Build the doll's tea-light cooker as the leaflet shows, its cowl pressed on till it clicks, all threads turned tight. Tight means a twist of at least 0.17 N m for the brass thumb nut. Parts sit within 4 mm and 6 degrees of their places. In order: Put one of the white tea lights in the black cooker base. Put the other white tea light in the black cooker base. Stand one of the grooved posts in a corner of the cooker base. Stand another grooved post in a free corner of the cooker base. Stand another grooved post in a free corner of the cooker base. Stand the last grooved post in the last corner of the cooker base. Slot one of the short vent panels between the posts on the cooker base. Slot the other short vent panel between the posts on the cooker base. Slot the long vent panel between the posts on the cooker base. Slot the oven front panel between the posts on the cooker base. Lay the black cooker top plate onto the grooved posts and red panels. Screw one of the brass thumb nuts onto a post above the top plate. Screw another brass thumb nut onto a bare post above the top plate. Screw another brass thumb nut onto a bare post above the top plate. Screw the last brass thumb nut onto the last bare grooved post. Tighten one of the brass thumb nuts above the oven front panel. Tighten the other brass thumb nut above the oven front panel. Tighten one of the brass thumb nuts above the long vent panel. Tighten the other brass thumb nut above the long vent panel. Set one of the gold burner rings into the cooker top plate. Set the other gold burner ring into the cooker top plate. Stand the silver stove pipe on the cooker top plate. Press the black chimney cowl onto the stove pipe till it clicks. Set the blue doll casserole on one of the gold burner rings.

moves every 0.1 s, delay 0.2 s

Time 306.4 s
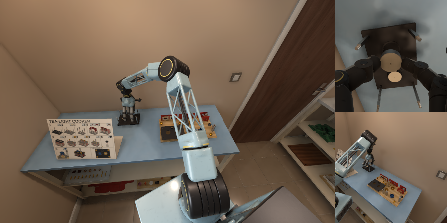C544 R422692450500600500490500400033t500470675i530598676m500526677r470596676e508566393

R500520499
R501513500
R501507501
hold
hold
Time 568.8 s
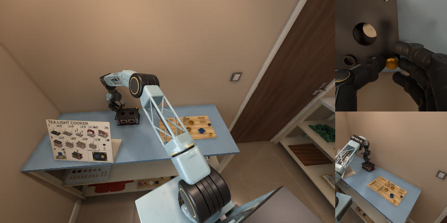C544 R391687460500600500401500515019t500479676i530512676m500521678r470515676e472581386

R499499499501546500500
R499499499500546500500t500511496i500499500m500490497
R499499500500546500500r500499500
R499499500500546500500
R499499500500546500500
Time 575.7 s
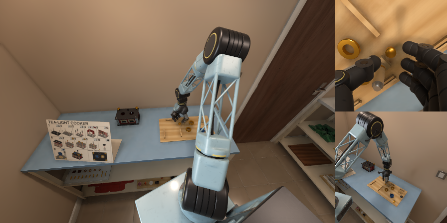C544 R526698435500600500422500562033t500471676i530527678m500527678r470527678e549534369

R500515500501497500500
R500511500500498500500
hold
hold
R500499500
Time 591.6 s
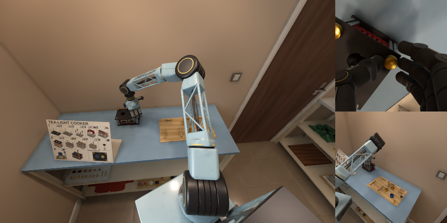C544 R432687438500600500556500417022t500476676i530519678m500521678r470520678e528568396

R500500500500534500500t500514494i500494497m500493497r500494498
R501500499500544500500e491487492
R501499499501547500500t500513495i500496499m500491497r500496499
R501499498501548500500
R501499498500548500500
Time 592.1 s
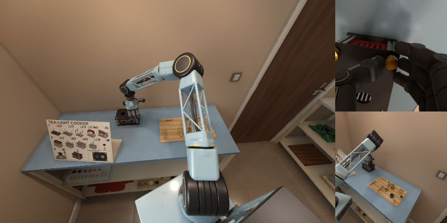C544 R432687439500600500510500401019t500479675i530513675m500521678r470515676e525564394

R501499498500548500500e487486490
R500499498500548500500
R500499497500548500500m500490497
R500498497500548500500
R500498497500549500500e484487488
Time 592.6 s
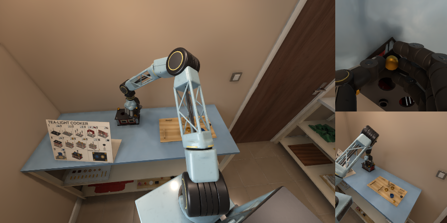C544 R432687439500600500432500427019t500479675i530511675m500521678r470513676e517557389

R499499497501550500500
R499499497501550500500
R498498497500550500500
R498498497500550500500
R498498498500550500500e482492489
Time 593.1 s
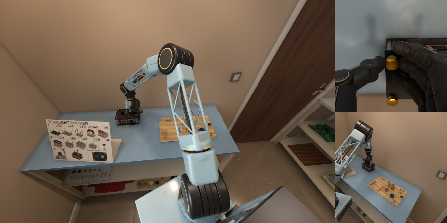C544 R432687439500600501400500507019t500479675i530511675m500521678r470513676e508550382

R498498498500550500500m500489497
R497498498500550500500
R497498498500550500500
R497498499500551500500
R497498499500552500500
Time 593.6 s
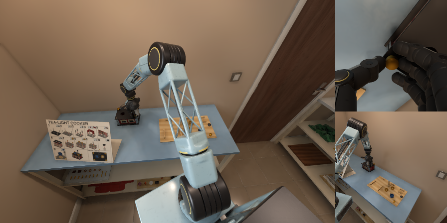C544 R432687438500600500443500582019t500479675i530511675m500521678r470513676e499546376

R497498499500553500500
R497498500500553500500e480496487
R497498500500552500500
R497498501501552500500
R498498501501552500500
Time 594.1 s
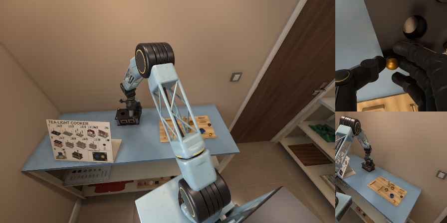C544 R433688438500600499532501595019t500480675i530511675m500522678r470513676e488543370

R498498501500552500500
R498498501500553500500e482500488
R499498501500553500500t500511496m500487496r500499500
R499498500500552500500
R500498500500552500500
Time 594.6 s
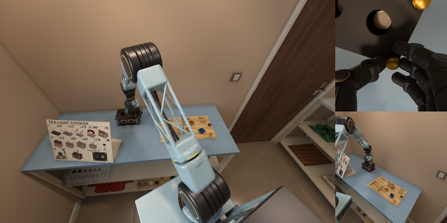C544 R432688438500600500592500539019t500480675i530511675m500522679r470513676e478543363

R500498500500552500500
R500498500500552500500t500510497
R500498500500552500500t500509497r500501501
R500498499500547500500i500500501m500488496
R500499499500529500500t500508497i500501501
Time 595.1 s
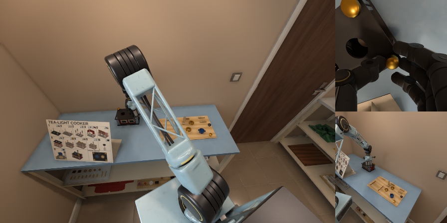C544 R432688439500600499580500441019t500480676i530511675m500522679r470512676e467544356

Rm500489496r500501500
Rt500507497i500501500m500491497
Rt500506498i500502500r500502500
Rt500504498i500501500m500494498r500501500
Rt500501499i500499500m500498499r500499500
R500499499500497500500t500501500i500499500m500501500r500499500e496500496
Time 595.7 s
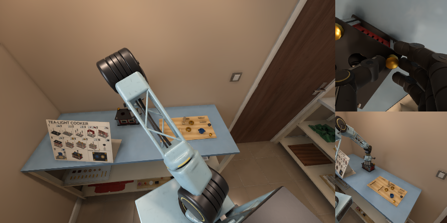C544 R432688439499600500555500416019t500479676i530513676m500522679r470514676e462546353

R500499499500484500500t500500499i500501500r500501500e498500497
R500499499500471500500t500499500m500501500
R501499500500464500500i500502500m500501500r500502500
R501499501501458500500t500497500i500504500m500503500r500504500
R500500500500453500500t500494500i500509501m500505500r500508501
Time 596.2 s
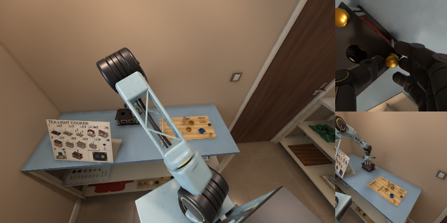C544 R432687438500600500571500430022t500478676i530513676m500523679r470514676e463545353

R500500499500450500500t500496500i500509501m500504499r500508501
R501500500500448500500i500507501m500501499r500506501
R501500500500447500500t500499500i500504501m500499500r500504501e523496515
R500500500500447500500m500498500
R500500501500448501500
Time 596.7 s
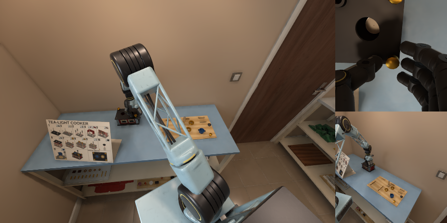C544 R432687438500600500600500507031t500473676i530523677m500527678r470523677e471543358

R500500500500448501500i500501500
R501500500500447500500
R501500500499447500500
R501500500499448500500
R501500500500448500500
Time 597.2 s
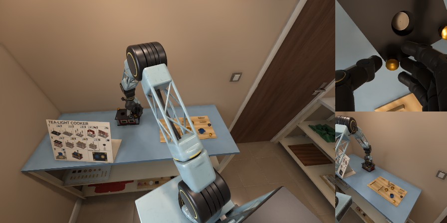C544 R432687438500600500552500585030t500473676i530525678m500526678r470525678e482542365

R500500500500449500500e522504514
R500500500500450500500
R501500500499450500500
R501500500499450500500
R500500500500450500500
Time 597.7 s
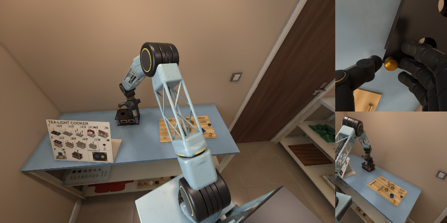C544 R432687438500600500462500593030t500473676i530525678m500526678r470525678e493544372

R500501500500450500500
R500500499499449500500
R500500500499449500500e522510515
R501500501500450500500
R501500500500451500500
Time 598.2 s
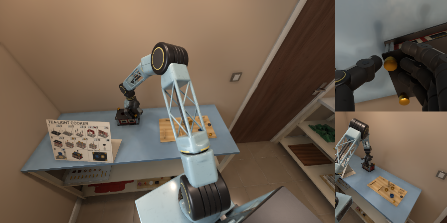C544 R432687438500600500404500527030t500473676i530525678m500526678r470525678e502547379

R500500499499452500500
R500501500499452500500
R500501501500452500500e519514513
R500500500500452500500
R500500499499452500500
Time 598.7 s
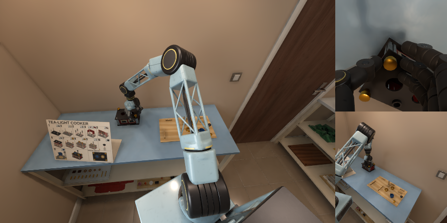C544 R432687438500600500424500435030t500473676i530525678m500526678r470525678e512552385

R500500500499452500500
R500501500500453500500
R500500500500453500500
R500500499499454500500e516516511
R500500500499454500500e519521513
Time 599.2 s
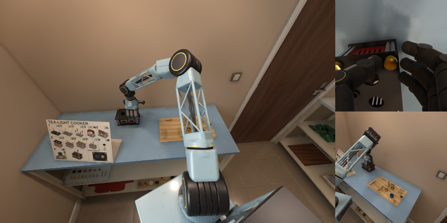C544 R432687438500600500500500400030t500473676i530525678m500526678r470525678e520559391

R501501500500462500500e517520512
R500501500500479500500
hold
R499500500
hold
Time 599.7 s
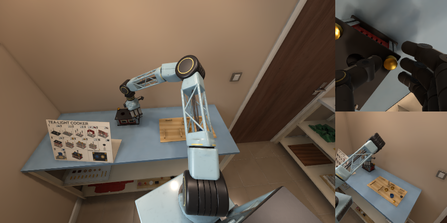C544 R432687438500600500557500418030t500473676i530525678m500526678r470525678e528568396

Rt500504500i500497500m500496500r500497500
Rt500505500i500495500m500495500r500495500
Rt500505500m500495500r500495500
Rt500505500i500495500m500495500r500495500
Rt500502500i500499500m500499500r500499500
Rt500507497i500498499m500496498r500498499
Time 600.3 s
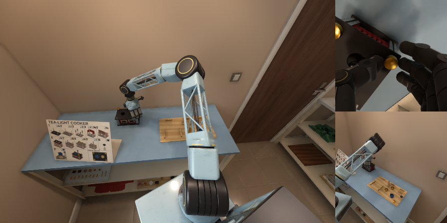C544 R432687438500600500557500418022t500476676i530521678m500522678r470521678e528568396

R501500500500509500500t500512495i500496498m500494497r500496498
R501500500500526500500t500514494i500495498m500492497r500495498
R501499499501540500500t500514495i500495499m500491498r500495499
R501499499501546500500r500497499
R501499499500547500500m500491497e488486491
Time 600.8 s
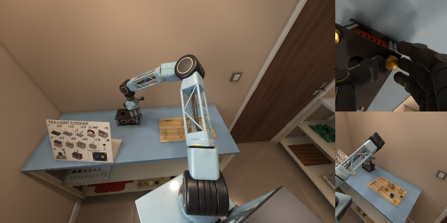C544 R432687438500600500549500413019t500478675i530517677m500521678r470517677e526567395

R501499498500548500500
R501499498500548500500
R500499498501548500500
R500499498501548500500e485486489
R500499497500549500500
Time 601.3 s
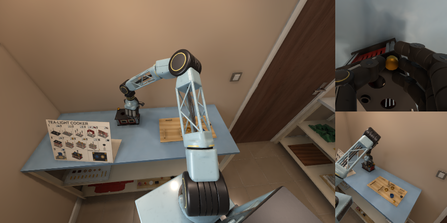C544 R432687439500600500470500405019t500479675i530513676m500521678r470513676e519559390

R500499497500549500500t500512495m500490497
R499498498500550500500
R499498497500550500500
R498498498500550500500t500513495i500499500m500489497r500499500e482489488
R498498498500550500500
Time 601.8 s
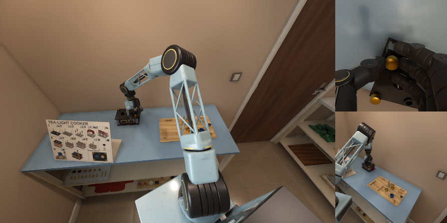C544 R432688439500600500405500469019t500480675i530513676m500521678r470513676e511552384

R498498498500550500500
R497498498501551500500
R497498498501552500500
R497498499500552500500
R497498499500552500500e481495488
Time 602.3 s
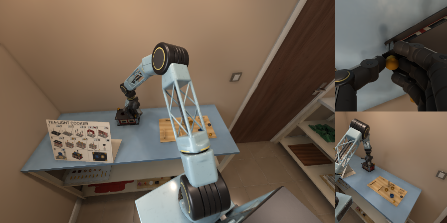C544 R433688439500600500417500555019t500480675i530512676m500521678r470512675e501547378

R497498499500553500500
R497498500500553500500
R497498500500553500500t500511496i500501500
R497498501500553500500
R497498501501552500500
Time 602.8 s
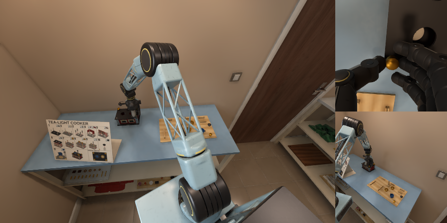C544 R433688438500600500495500600019t500480675i530512676m500522678r470512675e491544372

R498498501501552500500
R498498501500553500500e481499487
R498498501500553500500
R499498501500553500500
R499498501500553500500
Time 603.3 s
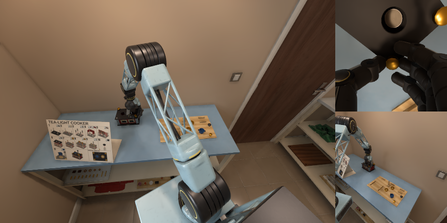C544 R432688438500600500578500563019t500480675i530513676m500522679r470512675e481543365

R499498501500552500500t500509496
R500498500501552500500e482501487
R500498500501552500500t500509497r500501501
R500498500500552500500
R500498500500551500500
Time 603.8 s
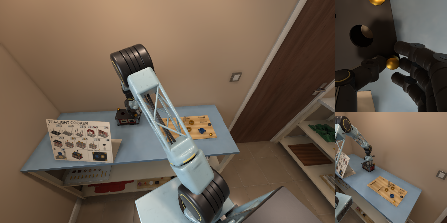C544 R432688438500600500597500474019t500480675i530513676m500522679r470512675e470544358

R500498499500539500500
R500498499500519500500t500509497
hold
Rt500508497i500501501m500490497
Rt500507497
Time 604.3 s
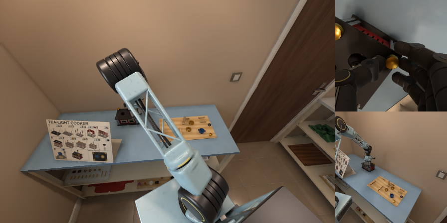C544 R432688439500600500555500416019t500480676i530513676m500522679r470513676e462546353

Rt500504499m500495499
Rt500501500i500499499m500499500
Rt500499500i500500499m500501500r500501500e494501496
R500499499
R500498499t500499499i500502500m500501499r500502500e494501494
R500494500t500499499i500502500m500502499r500503500
R500490500t500495500i500506501m500505500r500507501
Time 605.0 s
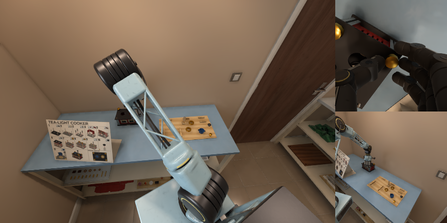C544 R432688439500600500555500417022t500478677i530514676m500523679r470514676e460546352

R501485500t500493500i500509501m500505500r500510501
R501485500t500495500i500509501m500503500r500509501
R500486500i500507501m500500499
R500491500m500499500
R500496500i500502501
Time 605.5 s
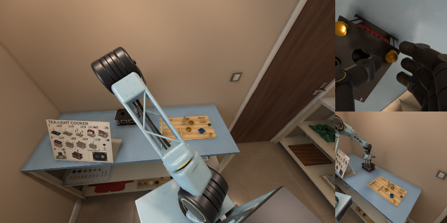C544 R432683438500600500555500417031t500473676i530521677m500527678r470522677e461544349

Rr500501500
hold
hold
R506500498500499500500i500501500r500501500
R514500497500496500500
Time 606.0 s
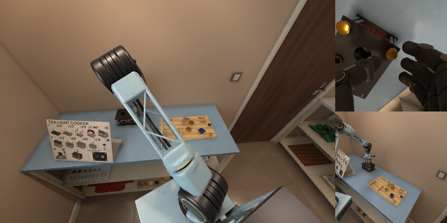C544 R432680439500600500555500417032t500471676i530526678m500527678r470526678e461543348

R526500495500493500500
R537501492500490500500
R548501490500485500500
R557501488500481500500
R564501487500478500500
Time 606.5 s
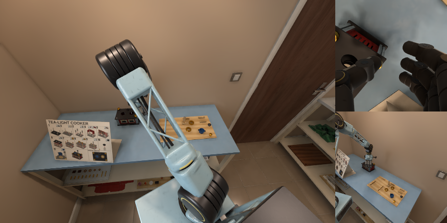C544 R442680436500600500563500422032t500471676i530527678m500527678r470527678e466539348

R567502486500475500500
R568502485500473500500
R568502485499472499500
R567501486499471499500e546484504
R566501486500471500500
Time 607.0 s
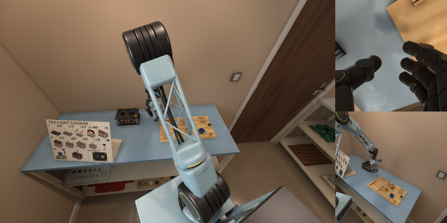C544 R474681430499600501589501454032t500471676i530527678m500527678r470527678e486527350

R565501487500471500500
R561502486500472499500
R558502487499473499500
R558501487499473500500
R558501488500474500500
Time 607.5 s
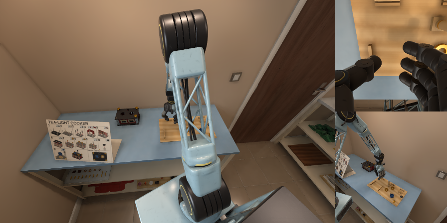C544 R511682422500600500600500509032t500471676i530527678m500527678r470527678e510520351

R557501488500475500500
R556501488500475499500
R557501488500476499500
R557502488500476500500
R556502488500477500500e540500495
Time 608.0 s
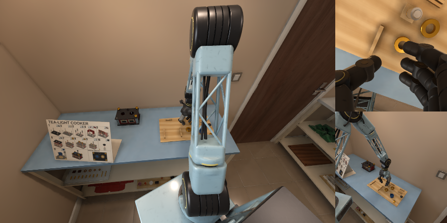C544 R540682415500600500585500553032t500471676i530527678m500527678r470527678e530518350

R557502488500478500500e540500494
R557501487500479499500e537501493
R552501488499482499500
R545501490499485500500
R537501492500489500500
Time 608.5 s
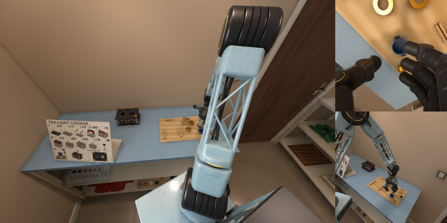C544 R570683409500600500557500582032t500471676i530527678m500527678r470527678e550517347

R530500494500491500500
R522500496500494499500
R516500497500496499500
R508500498
R503500499
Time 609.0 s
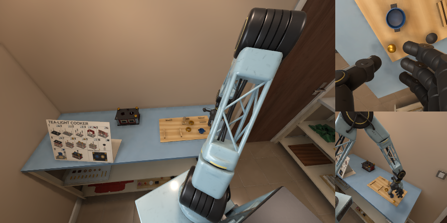C544 R586684406500600500542500591032t500471676i530527678m500527678r470527678e561519345

R500500500500500500500
hold
hold
R500507500
R500516500
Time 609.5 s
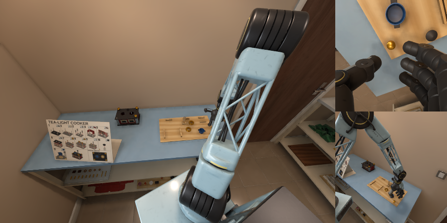C544 R588684405500600500541500591032t500471676i530527678m500527678r470527678e562519344

R500525500
R501530500
R500532500
R500531500
R500526500
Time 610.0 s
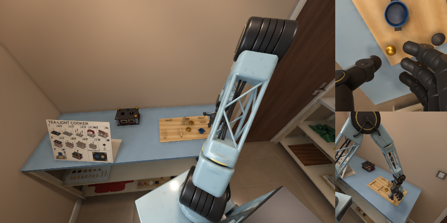C544 R588695405500600499541500591032t500471676i530527678m500527678r470527678e565524351

R500521500
R500515500
R500510500
R500505499
hold
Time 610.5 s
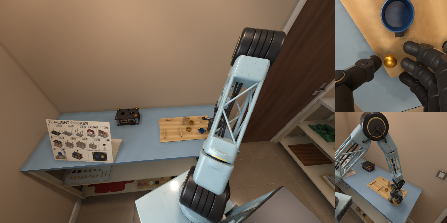C544 R588706405500600500541500591032t500471676i530527678m500527678r470527678e569531359

R499500500
hold
R500500500
hold
hold
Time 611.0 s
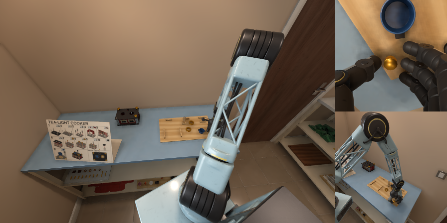C544 R588707405500600500541500591032t500471676i530527678m500527678r470527678e569532360

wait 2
Rt500504500i500496500m500496500r500497500
Rt500505500i500493500m500494500r500494500
Rt500505500i500495500m500494500r500491500
Rt500505500i500495500m500494500r500496500
Rt500505500i500495500m500495500r500496500
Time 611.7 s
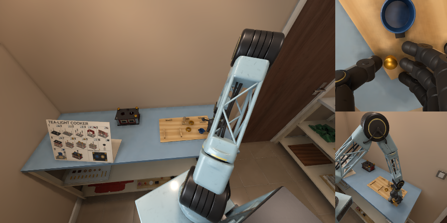C544 R588707405500600500541500591027t500474676i530524678m500524678r470524678e569532360

Rt500503499i500499500m500498499r500501500
Rt500506497i500499499m500497498r500499499
Rt500509496i500498498m500494497r500497498
Rr500497499
Rt500507498i500497500m500491498r500497500
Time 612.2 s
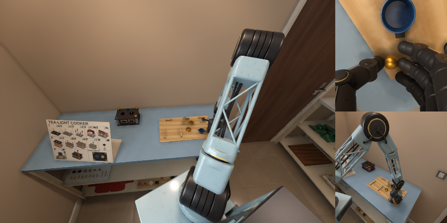C544 R588707405500600500541500591021t500478676i530519678m500521679r470519678e569532360

Ri500498500m500490497
hold
Rr500499500
hold
hold
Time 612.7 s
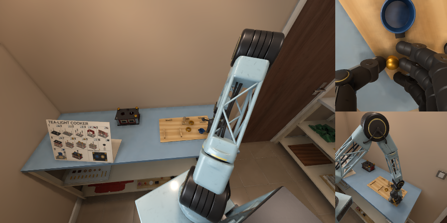C544 R588707405500600500541500591019t500480675i530516677m500522679r470516677e569532360

R499491500
R498482500
R494472501500498500500
R489466501500494500500
R478460504500486500500
R466459505500478500500
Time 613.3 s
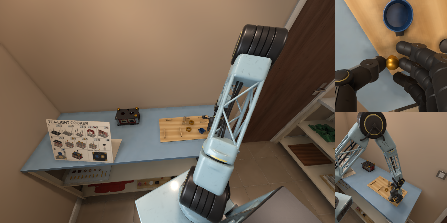C544 R587701405500600500540500591019t500480675i530516677m500522679r470515677e567528356

R453464507500471500500
R444472508500466500500i500499500m500489497r500499500
R438480510500464500500e484490488
R435487510500462501500
R435493510500460501500
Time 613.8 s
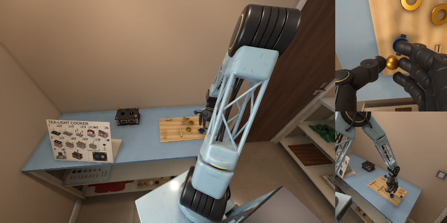C544 R571683408501600501506499600019t500480675i530516677m500522679r470515677e556516343

R435496510500458501500
R434499511500457501500
R434500511500456502500
R436500511500456502500m500488496
R436500510501455502500
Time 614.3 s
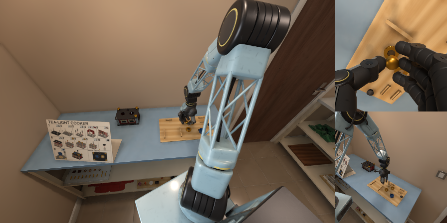C544 R534678414500600501433499574019t500480675i530515677m500522679r470514677e549516344

R437500510501455501500
R437500510500455501500
R438500510499455501500e498519528
R438500510499455502500
R438500510500456502500
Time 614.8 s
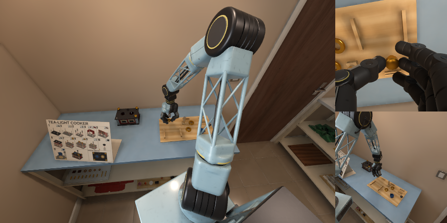C544 R500678419498600500400498502019t500480675i530515677m500522679r470514677e545521355

R437500510500456502500
R436501510499455501500
R436501511499455501500
R435500511500456501500
R434499510500456501500
